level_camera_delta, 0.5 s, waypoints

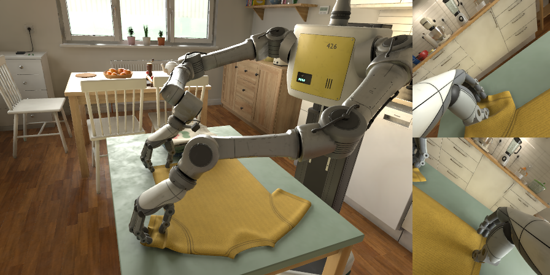R -139 471 800, 0 100 0, -93 0 -36, 39, tips 14 23 135, 25 77 136, 7 79 135, -11 78 131. L -103 472 496, 0 100 0, 93 0 36, 22, tips 16 -32 133, 25 -70 134, 6 -71 135, -11 -67 131. Camera 489, 2 41 91, 100 -5 0

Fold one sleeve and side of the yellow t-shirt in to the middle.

R504504502500500500461t506543484i497474492m499484495r500490500 L505504501500500500505t500503501i500497501m500500501r500496500
